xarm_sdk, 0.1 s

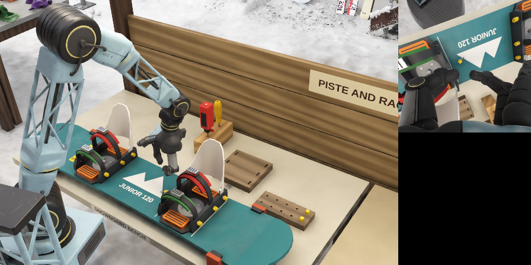R 483 -164 185, -3 24 -97, 63 76 17, 20, tips 0 -23 158, 30 124 158, 0 20 160, -30 125 157. Base. Camera -652 -810 1239, 75 33 -58, 36 -93 -6
arm.set_servo_cartesian([482.6, -164.3, 185.1, 170.1, -9.9, 142.0])
arm.set_gripper_position(111)
arm.move_thumb(0.0, -23.1, 158.0)
arm.move_index(30.3, 124.2, 157.5)
arm.move_middle(0.0, 20.1, 159.8)
arm.move_ring(-30.3, 124.7, 156.7)
base.move(0.0, 0.0, 0.0)

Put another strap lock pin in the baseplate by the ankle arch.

arm.set_servo_cartesian([483.4, -163.0, 160.8, 173.8, -6.4, 125.5])
arm.move_thumb(0.0, -23.0, 158.2)
arm.move_index(30.3, 124.9, 157.1)
arm.move_middle(0.0, 20.3, 159.9)
arm.move_ring(-30.3, 124.8, 156.6)
